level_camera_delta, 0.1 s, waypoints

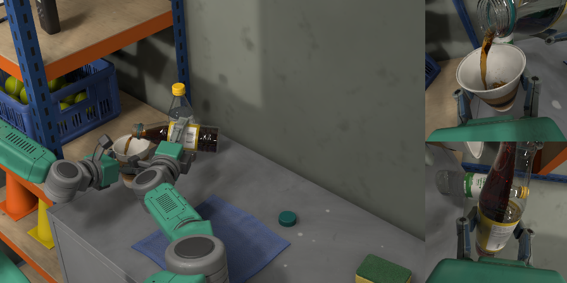R -115 908 1316, 25 2 97, 11 -99 -1, 60. L -236 978 1328, 64 26 72, 75 -1 -67, 78. Base. Camera 1047, -3 58 82, 100 5 0

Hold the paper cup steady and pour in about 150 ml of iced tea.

R499497499500500498496 L500500500501500500499 B500500500
